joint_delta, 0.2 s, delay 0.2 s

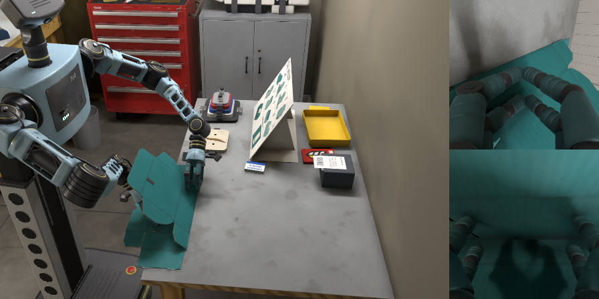R joints 72 21 -124 116 12 -78 26, 400 -38 828, 66 7 -74, -11 99 0, 102, tips 19 -59 131, 19 59 131, -19 58 131, -19 -57 131. L joints 49 44 -77 85 116 -42 105, 477 58 854, 6 -79 -61, 5 -61 79, 0, tips 19 5 131, 19 -8 130, -19 -6 129, -19 8 130. Torso joints 747. Base. Camera 824 -1050 1826, -17 80 -58, 98 20 -1

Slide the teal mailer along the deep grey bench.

R549498604340980650183485t502510502i500488503m500500500r500500500 L502450554372571417423500t500497499i500503498m500502500r500497499 T499 B500500500
